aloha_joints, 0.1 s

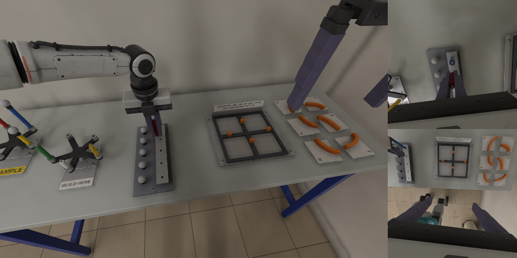R joints -24 130 51 111 131 -93 48, 360 -254 334, 0 0 -100, 0 -100 0, 128. L joints 98 18 -113 75 103 -72 59, 540 102 61, 1 0 -100, 10 -99 0, 11. Torso joints 389. Base. Camera 148 -5 516, 66 -4 -75, -6 -100 0
[1.704, 0.316, -1.972, 1.302, 1.791, -1.257, 1.029, 0.09, -0.426, 2.276, 0.897, 1.935, 2.284, -1.626, 0.843, 1.00, 0.389, 0.000, 0.000, 0.000]

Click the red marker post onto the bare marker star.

[1.743, 0.406, -1.964, 1.351, 1.800, -1.290, 0.985, 0.00, -0.426, 2.278, 0.898, 1.934, 2.285, -1.625, 0.844, 1.00, 0.389, 0.000, 0.000, 0.000]
